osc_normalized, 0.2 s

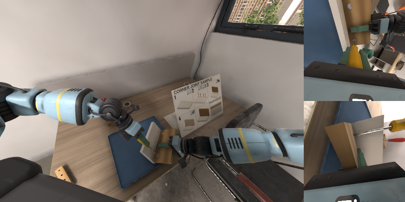R 441 28 45, 6 82 -57, 4 57 82, 18. L 398 105 145, -6 -57 -82, -41 -74 54, 27. Base. Camera 190 20 580, 74 18 -65, 23 -97 0

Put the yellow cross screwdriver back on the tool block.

[0.000, 0.000, 0.000, 0.000, 0.000, 0.000, 1.00, -0.004, 0.001, -0.002, -0.009, -0.117, -0.164, 1.00, 0.000, 0.000, 0.000]
